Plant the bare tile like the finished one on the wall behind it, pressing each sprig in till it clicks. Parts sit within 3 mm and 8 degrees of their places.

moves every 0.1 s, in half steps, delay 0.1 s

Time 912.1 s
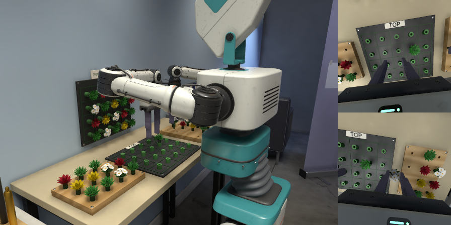C515 R506595563500600500553500585037e578541588 L481597515500600501553499585052e454526447

R476500411 L470502393
R476500411 L470502393
R476500411e440496472 L470500393
R476500411e440492470 L471500394
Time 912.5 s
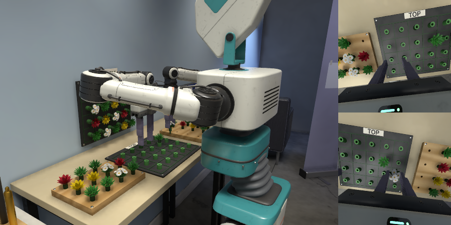C515 R501595544500600500553500585037e566541584 L475597492500600501553499585052e448526424

R475500412 L471502394
R476502413 L471502397
R476504418 L474504407
R480508430 L480508425e524512418
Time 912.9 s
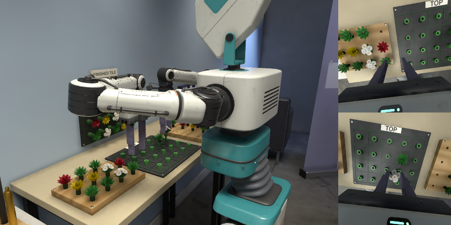C515 R496596524500600500553500585037e552540576 L468597469500600501553499585052e450529398

R489514458 L488514457e515504454
R496516485 L495516486
R500510500
hold
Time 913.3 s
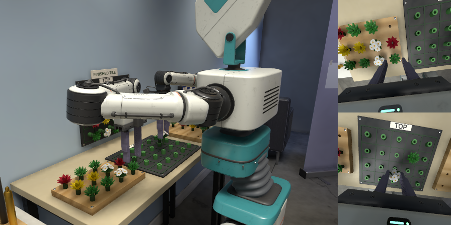C515 R494598517500600500553500585037e545541570 L466599461500600500553500585052e453530387

hold
R500518500 L501522502500500500497
R501536502 L501542502
R501538502 L500548500
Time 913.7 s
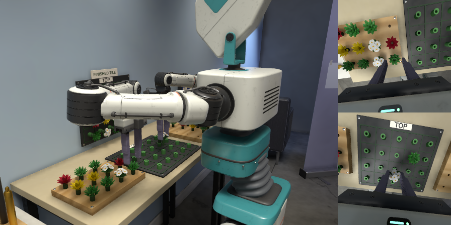C515 R494601517500600500553500585037e546542571 L467603461500600500553500585052e453531387

R500534500 L500538500
R500534500 L500524500
R500532500 L500512500501500502497
R498518501
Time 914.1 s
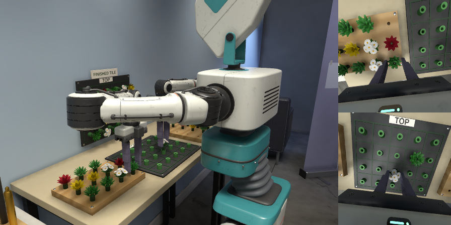C515 R494608517500600500553500585037e546547571 L466610461500600500553500585049e452534388

R501510502 L500502500500500500497
R501504502
R501498502500500500497 L498502501499500498497
R501496502
